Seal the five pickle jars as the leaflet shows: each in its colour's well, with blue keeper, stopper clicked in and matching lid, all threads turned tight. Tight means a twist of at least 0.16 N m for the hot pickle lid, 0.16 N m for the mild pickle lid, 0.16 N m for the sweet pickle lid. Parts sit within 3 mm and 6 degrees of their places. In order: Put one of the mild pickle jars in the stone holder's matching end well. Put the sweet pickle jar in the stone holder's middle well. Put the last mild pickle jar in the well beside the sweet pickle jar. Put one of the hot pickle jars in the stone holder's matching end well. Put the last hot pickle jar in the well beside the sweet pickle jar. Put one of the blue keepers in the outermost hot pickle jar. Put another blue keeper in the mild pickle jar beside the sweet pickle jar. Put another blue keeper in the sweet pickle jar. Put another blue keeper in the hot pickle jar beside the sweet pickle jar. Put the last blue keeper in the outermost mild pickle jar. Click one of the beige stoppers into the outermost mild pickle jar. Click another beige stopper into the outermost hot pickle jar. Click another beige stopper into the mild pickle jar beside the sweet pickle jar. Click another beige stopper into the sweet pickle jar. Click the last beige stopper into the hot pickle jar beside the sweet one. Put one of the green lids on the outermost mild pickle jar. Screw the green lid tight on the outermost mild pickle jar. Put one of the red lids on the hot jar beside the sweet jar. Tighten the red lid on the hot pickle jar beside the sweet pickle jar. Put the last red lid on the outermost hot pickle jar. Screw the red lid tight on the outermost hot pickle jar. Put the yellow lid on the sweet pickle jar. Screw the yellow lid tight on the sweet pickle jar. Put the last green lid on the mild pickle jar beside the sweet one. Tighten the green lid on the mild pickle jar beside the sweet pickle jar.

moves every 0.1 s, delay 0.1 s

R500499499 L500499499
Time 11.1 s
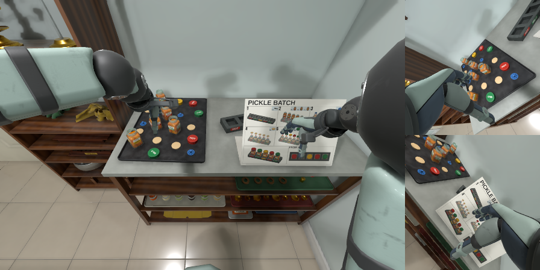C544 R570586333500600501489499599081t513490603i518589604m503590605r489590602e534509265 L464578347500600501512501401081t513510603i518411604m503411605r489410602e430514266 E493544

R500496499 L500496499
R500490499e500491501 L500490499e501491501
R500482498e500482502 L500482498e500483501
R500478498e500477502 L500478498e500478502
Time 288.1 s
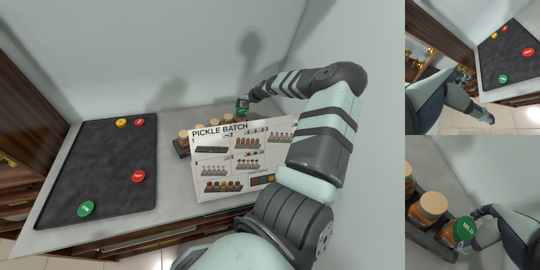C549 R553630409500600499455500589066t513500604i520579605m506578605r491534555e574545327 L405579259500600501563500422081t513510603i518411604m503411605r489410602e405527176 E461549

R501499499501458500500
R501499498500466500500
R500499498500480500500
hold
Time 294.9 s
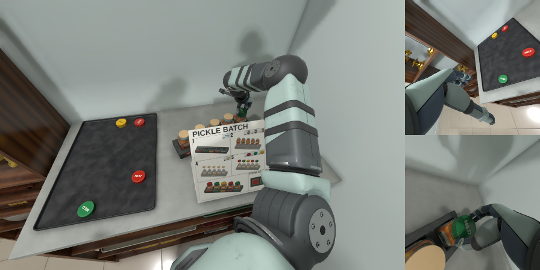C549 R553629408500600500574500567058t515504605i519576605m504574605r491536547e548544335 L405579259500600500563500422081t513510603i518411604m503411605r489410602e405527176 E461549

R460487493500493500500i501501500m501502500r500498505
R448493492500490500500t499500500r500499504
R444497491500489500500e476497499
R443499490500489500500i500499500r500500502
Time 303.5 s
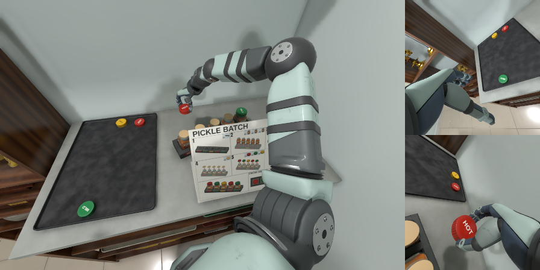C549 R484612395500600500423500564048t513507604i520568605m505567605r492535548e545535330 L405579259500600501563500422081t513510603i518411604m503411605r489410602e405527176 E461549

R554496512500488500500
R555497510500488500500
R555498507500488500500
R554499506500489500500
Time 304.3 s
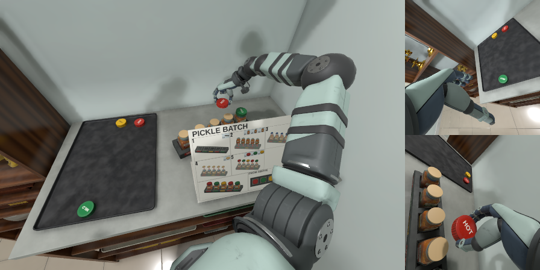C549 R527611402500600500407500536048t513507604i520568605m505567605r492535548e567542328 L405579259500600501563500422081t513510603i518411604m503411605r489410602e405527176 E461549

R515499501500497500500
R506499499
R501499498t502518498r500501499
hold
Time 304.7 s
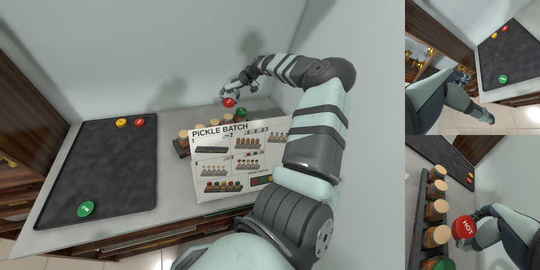C549 R533611403500600500405500532048t513507604i520568605m505567605r492535548e569544328 L405579259500600500563500422081t513510603i518411604m503411605r489410602e405527176 E461549

hold
hold
hold
R499499498
R499499497
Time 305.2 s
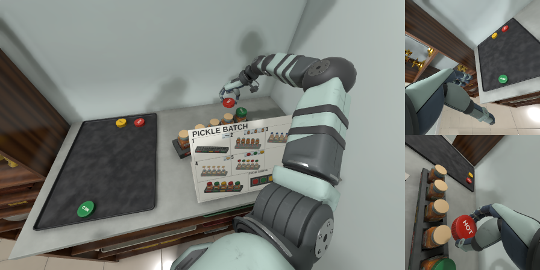C549 R533611403500600500405500532048t514507604i520568605m505567605r491536547e569543328 L405579259500600500563500422081t513510603i518411604m503411605r489410602e405527176 E461549

hold
hold
hold
R501507496
R503516493499500500500
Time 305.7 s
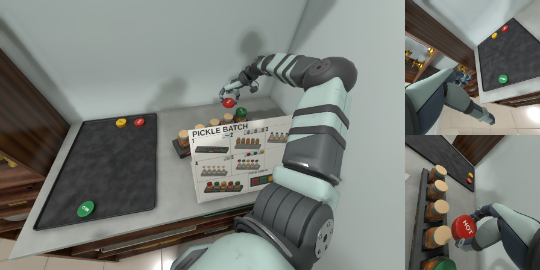C549 R532611402500600500405500532048t514507604i520568605m505567605r491536547e569543328 L405579259500600500563500422081t513510603i518411604m503411605r489410602e405527176 E461549

R505525491499500501500
R506528491499500501500
R504525493
R501520496
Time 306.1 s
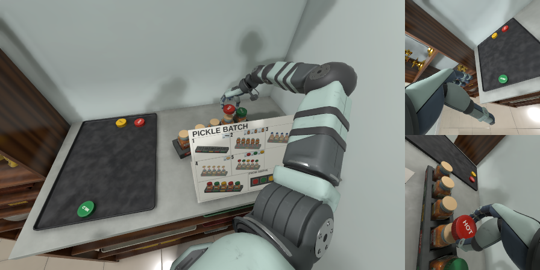C549 R534621400499600498405500532048t514507604i520568605m505567605r491536547e571547329 L405579259500600500563500422081t513510603i518411604m503411605r489410602e405527176 E461549

R500514498
R500510498
R500505498t500518498
hold
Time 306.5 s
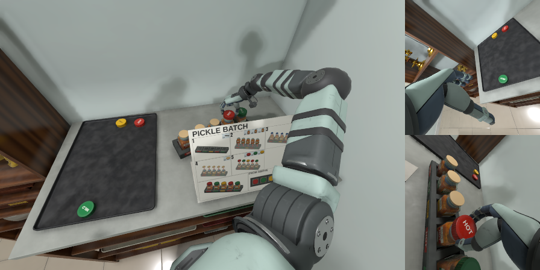C549 R535628399499600498405500532048t514507604i520568605m505567605r491536547e572550330 L405579259500600500563500422081t513510603i518411604m503411605r489410602e405527176 E461549

hold
hold
R500501499
R500504499
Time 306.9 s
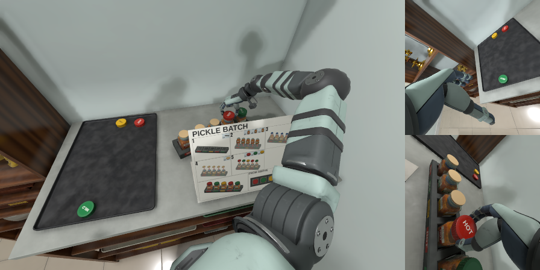C549 R535628399499600498405500532048t513507604i520568605m505567605r491536547e572550330 L405579259500600500563500422081t513510603i518411604m503411605r489410602e405527176 E461549

R500504498
R500502498500502500500
R501500499500513500500e509499495
R502499499500526500500
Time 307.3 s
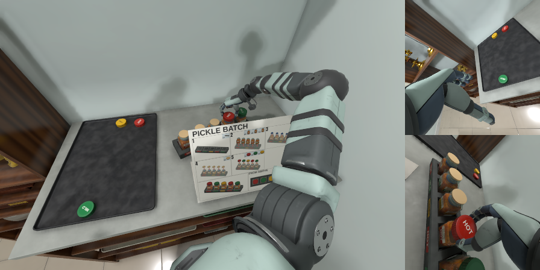C549 R535630399499600498406500533048t513507604i520568605m505567605r491536547e572551330 L405579259500600500563500422081t513510603i518411604m503411605r489410602e405527176 E461549

R502499498500538500500
R502499498500546500500
R502499498500549499500
R501499498500549499500
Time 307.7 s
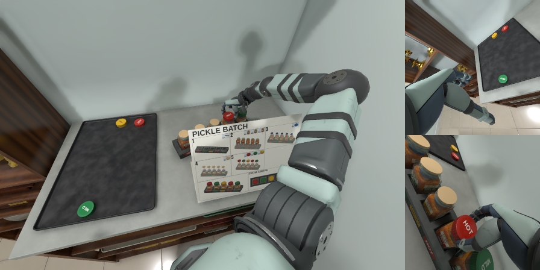C549 R535630399498600499433499574048t512507604i520568605m505567605r491536547e578548325 L405579259500600500563500422081t513510603i518411604m503411605r489410602e405527176 E461549

R501499498500550499500e483490506
R501499497500550500500
R501499497500550500500
R501499497500550500500
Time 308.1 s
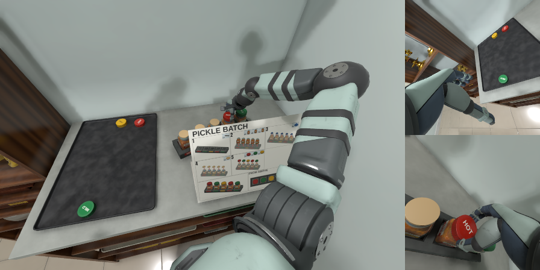C549 R536630399498600500497500600048t512507604i520568605m505567605r491536547e573544327 L405579259500600500563500422081t513510603i518411604m503411605r489410602e405527176 E461549

R500499497500550500500
R500500497500549500500
R500500497499544500500
R501500496499535500500
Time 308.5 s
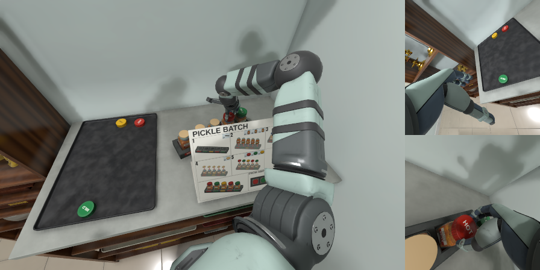C549 R536630399498600502563499578048t513507604i520568605m505567605r491536547e551542334 L405579259500600500563500422081t513510603i518411604m503411605r489410602e405527176 E461549

R501500497500520500500
hold
R501499498500501500500
Rt502518498m500492499
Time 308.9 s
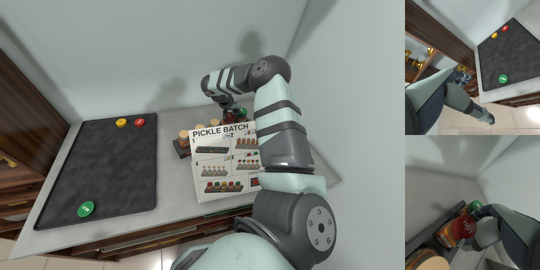C549 R536630398499600502585499553048t513507604i520568605m505567605r491536547e540546336 L405579259500600500563500422081t513510603i518411604m503411605r489410602e405527176 E461549

hold
Rt501514499i499493499m500494499
R501500499t500505500i500498500m500498500
R501501499t499500500i500501500m500500499
R501501499498500500500t499499500m500501500
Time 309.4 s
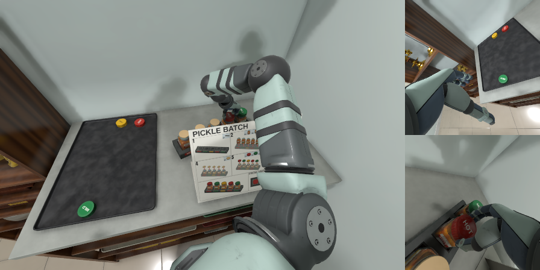C549 R536630398499600502585499553049t514506604i520569605m506567605r491536547e540546336 L405579259500600501563500422081t513510603i518411604m503411605r489410602e405527176 E461549

R500500499i500501500
R500499499498500499500t500499500m500501500
R501499499499498499500t500497500i500503500m500503500
R501498500500487500500t500494500i500508500m500509500r500499502
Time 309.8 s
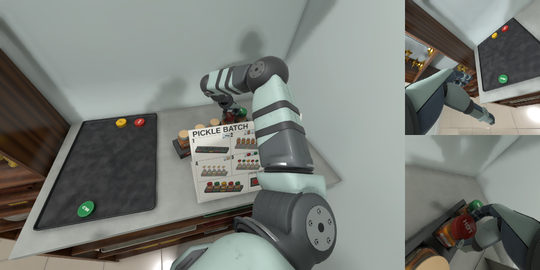C549 R536630398500600500585500553052t513505604i520570605m506568605r491536547e539546336 L405579259500600500563500422081t513510603i518411604m503411605r489410602e405527176 E461549

R500497501501475501500i500508500m500510500r500498505
R501497500501463501500t499497500m500507500r500498505
R501498500501455500500t499500500r500499505
R500499500500452500500r500499504
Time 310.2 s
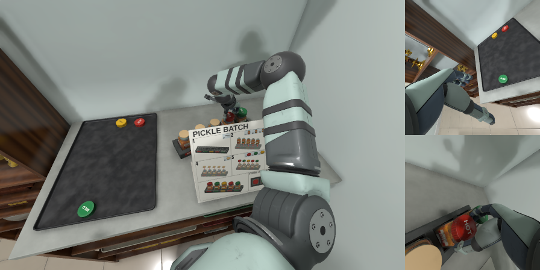C549 R536630398500600500564500577066t513499604i520578605m506578605r492534551e549542334 L405579259500600500563500422081t513510603i518411604m503411605r489410602e405527176 E461549

R499499500500451500500t500501500
R498499500500451500500r500500502
R498499499501451501500
R499498499501451501500
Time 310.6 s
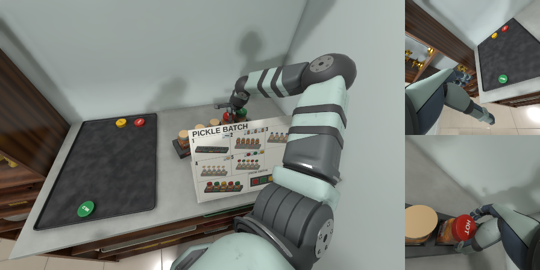C549 R535630399500600499500501600066t512500604i520579605m506579605r492534555e569542328 L405579259500600501563500422081t513510603i518411604m503411605r489410602e405527176 E461549

R500498499501451500500
R500499499500451500500
R500499498500453500500
R500500498500458500500
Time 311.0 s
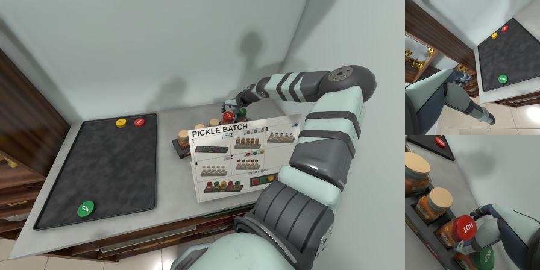C549 R535630399500600500436500577066t512500604i520579605m506579605r492534555e577546325 L405579259500600501563500422081t513510603i518411604m503411605r489410602e405527176 E461549

R500499497501466500500
R500499497500480500500
hold
hold
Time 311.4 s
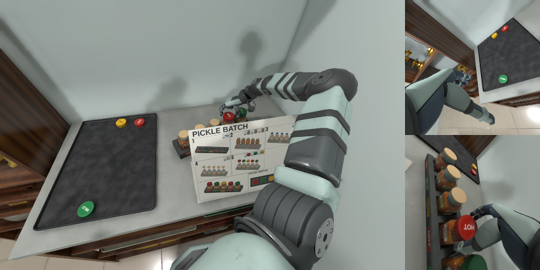C549 R535630398500600500407500538066t512500604i520579605m506579605r492534555e574549329 L405579259500600500563500422081t513510603i518411604m503411605r489410602e405527176 E461549

hold
Rt500502500i500498500m500498500
Rt500505500i500494500m500495500
Rt500505500
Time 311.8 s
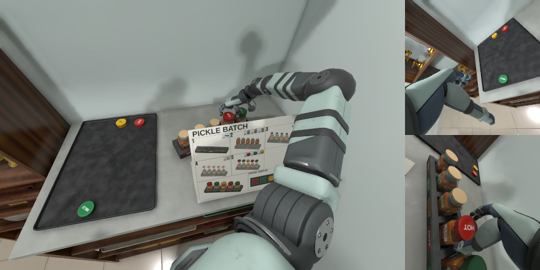C549 R535630398500600500407500537064t513501604i520578605m506578605r492534555e573550329 L405579259500600501563500422081t513510603i518411604m503411605r489410602e405527176 E461549

Rt500505500i500494500m500495500
Rt500505500i500495500m500495500
Rt500505500i500499500m500495500
Rt500504500m500501500
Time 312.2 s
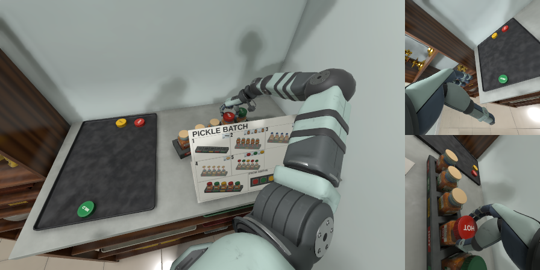C549 R535630398500600500407500537053t513507604i520572605m506572605r492534555e573550329 L405579259500600500563500422081t513510603i518411604m503411605r489410602e405527176 E461549

Ri499497500m500498500
Rt500510500i499493500m500494499r500500498
Rt501516498i499489499m500490498
R500499499500502500500t501517498r500500497
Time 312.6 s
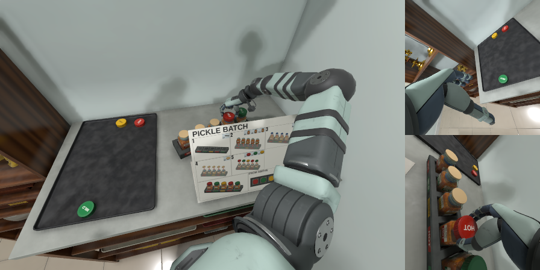C549 R535630398500600500407500537051t512508605i520571605m506572605r492534554e573550329 L405579259500600500563500422081t513510603i518411604m503411605r489410602e405527176 E461549

R501499499500512500500t501518498i499490500m500490499
R501498499501525500500r500500498
R501498498501538500500r500500498
R500499498500546500500i499490499r500500498
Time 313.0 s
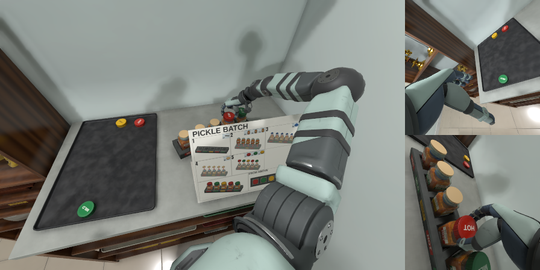C549 R535630398500600500419500559049t512509605i520571606m506571606r492534552e576548327 L405579259500600500563500422081t513510603i518411604m503411605r489410602e405527176 E461549

R500499499500549500500e499491496
R499499499500550499500t502517498m499490498r500500498
R499499499500549499500
R499499499500549500500
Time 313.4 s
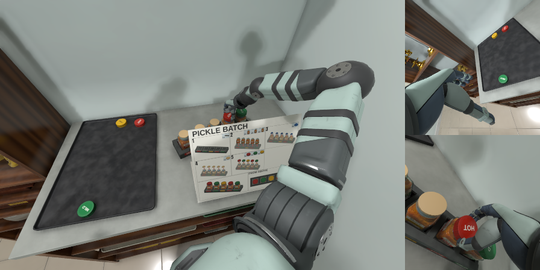C549 R535630398500600500476501597049t512509605i521570605m505571606r492534549e575544325 L405579259500600500563500422081t513510603i518411604m503411605r489410602e405527176 E461549

R500500500500550500500m500491498r500501498
R500500500500550500500
R500500499500550500500
R500500499500550500500
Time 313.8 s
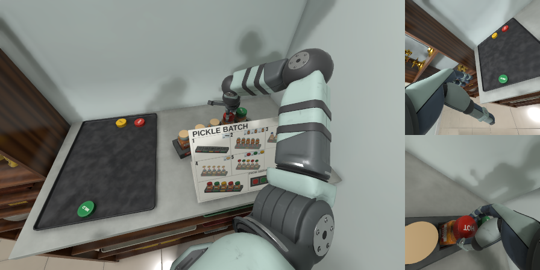C549 R535630399500600499545501590049t513508605i520570605m505570605r492535547e557540331 L405579259500600500563500422081t513510603i518411604m503411605r489410602e405527176 E461549

R500500499500544499500r500501499
R500500498500535499500
R500500498500521500500
hold
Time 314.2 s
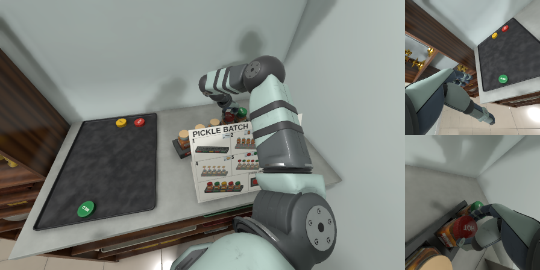C549 R535630399500600500586500551049t513508605i521570605m505570605r492536546e537546336 L405579259500600500563500422081t513510603i518411604m503411605r489410602e405527176 E461549

hold
hold
R500501499t501514499i499493500m500494499
Rt500505500i500498500m500498500
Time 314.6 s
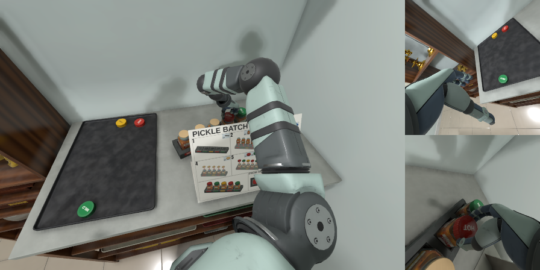C549 R534630399500600500588500548049t513508605i521570605m505570605r492536546e535547337 L405579259500600501563500422081t513510603i518411604m503411605r489410602e405527176 E461549

Rt500499500i500501500m500501500
hold
R501500499t500499500
R501499499500497500500t500499500i500501500m500501500
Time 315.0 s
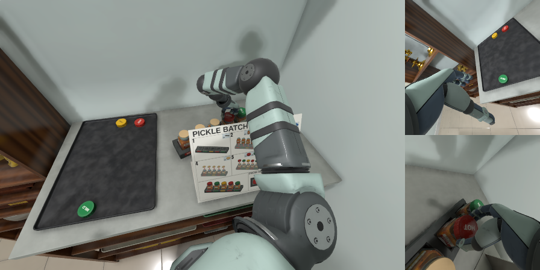C549 R534630399500600500587500548053t513507605i521572605m505573605r492536546e535547337 L405579259500600501563500422081t513510603i518411604m503411605r489410602e405527176 E461549

R501498499501487500500t500497500i500503500m500503500
R501498499501474500500t500493500i500507500m500507500r500499503
R501498499500462500500i499506500r500499504
R502498499500454501500t500496500m500503500r500500505
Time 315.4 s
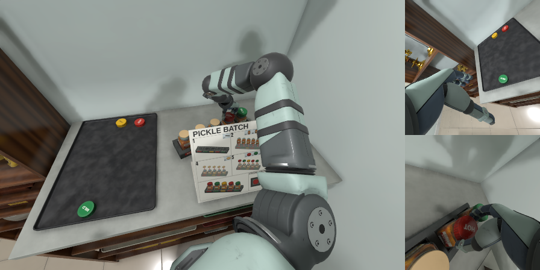C549 R535630399501600500573500569062t513502605i521577605m506577605r492535548e541544335 L405579259500600500563500422081t513510603i518411604m503411605r489410602e406527176 E461549

R501498499500451501500r500499505
R501499499501451501500r500499504
R501499500501450500500r500499503
R500499499501450500500r500500502
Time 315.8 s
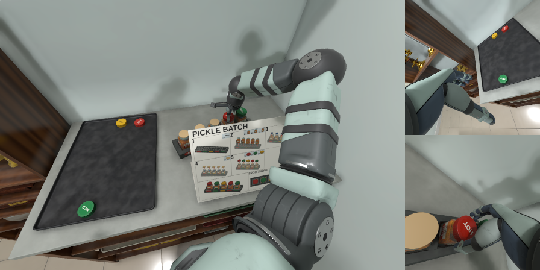C549 R535630399500600500511500599066t513500605i520579605m506579605r492534554e562540330 L405579259500600501563500422081t513510603i518411604m503411605r489410602e405527176 E461549

R500499499500451500500
R500499499500450500500r500500501
R501499500501450500500
R501500499501451501500
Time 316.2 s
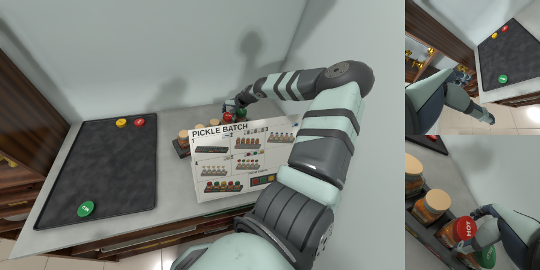C549 R535630399500600500443500582066t513500605i520579605m505579605r492534555e575544325 L405579259500600501563500422081t513510603i518411604m503411605r489410602e405527176 E461549

R501500498500457501500
R501499498500466500500
R500499498500480500500
hold
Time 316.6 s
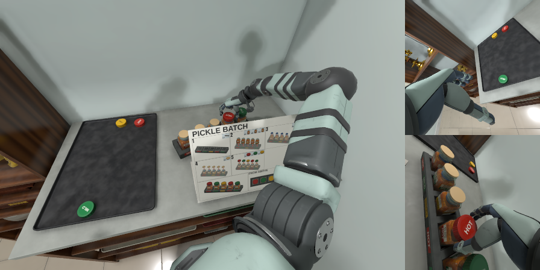C549 R535631399500600500408500539066t513500605i520579605m505579605r492534555e573549328 L405579259500600500563500422081t513510603i518411604m503411605r489410602e405527176 E461549

hold
hold
R500499498500500500500t500501500i500498500m500498500
R500499499t500504500i500495500m500495500
Ri500495500
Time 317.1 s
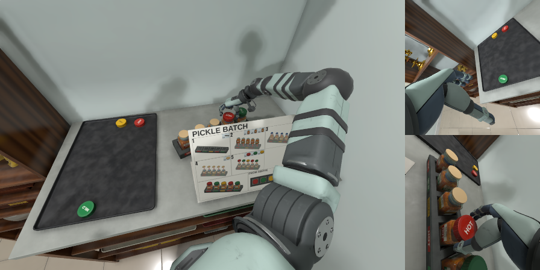C549 R535631399500600500407500537066t513500605i520579605m505578605r492534555e572550329 L405579259500600501563500422081t513510603i518411604m503411605r489410602e405527176 E461549

Rt500504500i500495500m500495500
Rt500504500i500495500m500495500
Rt500504500i500495500m500495500
Rt500504500i501500500m500499500
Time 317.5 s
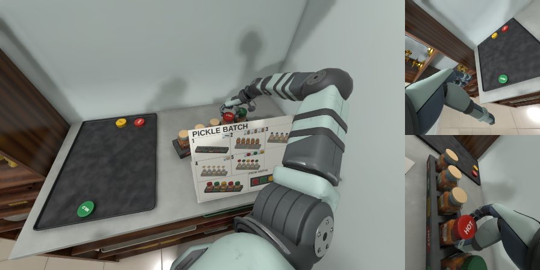C549 R535631399500600500407500537054t513505605i520572605m505572605r492534555e572550329 L405579259500600500563500422081t513510603i518411604m503411605r489410602e405527176 E461549

Rt500504500i500501500m500501500
Rt500503500i500498500m500498500
Rt500511500i499492500m500492499r500500498
Rt501519498i499487499m500487498
Rt501522497i499487499m500487497r500500497
R500499498500502500500t502523496i499486499m500487497
R501499498500513500500r500500498
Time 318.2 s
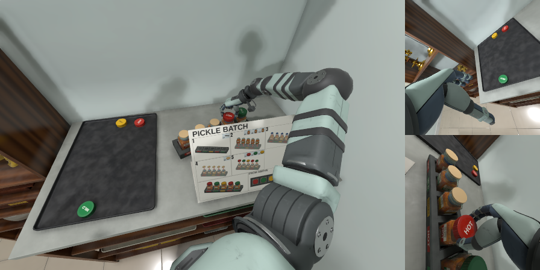C549 R535631399500600500407500537049t513509605i520570605m505570605r492534553e572550329 L405579259500600500563500422081t513510603i518411604m503411605r489410602e405527176 E461549

R501499498500526500500r500500498
R501499498500539500500r500500498e513491488
R501499498500547499500
R501499498500550499500r500500498
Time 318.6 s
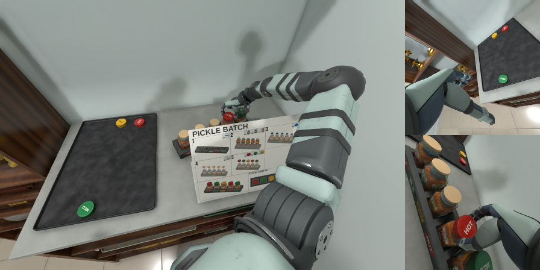C549 R535631399500600500424500565048t512509605i520570606m506570605r492534551e576547326 L405579259500600500563500422081t513510603i518411604m503411605r489410602e405527176 E461549

R500499498500550499500
R500499498500550500500e475489509
R500499498500550500500r500501498
R500499498500550500500
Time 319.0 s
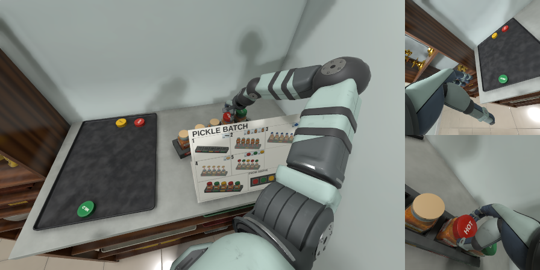C549 R535631399500600500486500599048t513509605i520570606m506570605r492534549e571542326 L405579259500600500563500422081t513510603i518411604m503411605r489410602e405527176 E461549

R499499498500551499500
R499500498500552499500
R499500498500550500500t503523496r500501499
R500500498500545500500
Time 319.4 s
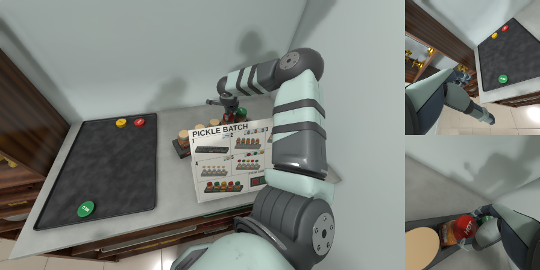C549 R535631399500600500554500584048t510509605i521570606m506570605r492535547e550541333 L405579259500600500563500422081t513510603i518411604m503411605r489410602e405527176 E461549

R501500497499537500500t508523496m498487497
R501500497499522500500t511523496m498486497
Rt515522497i496488498
Rt516522497m497484497
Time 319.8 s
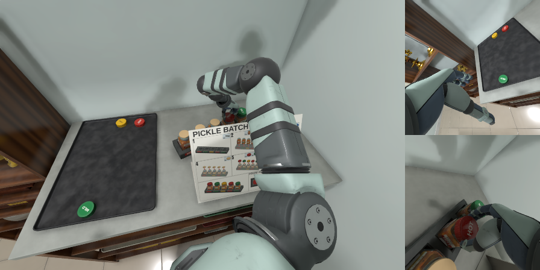C549 R535631399500600500588499548047t505510604i523569606m507572605r492536546e535547336 L405579259500600500563500422081t513510603i518411604m503411605r489410602e406527175 E461549

hold
Rt515522496
R502499495499498500500
R502499495499493500500t515523496i495488499
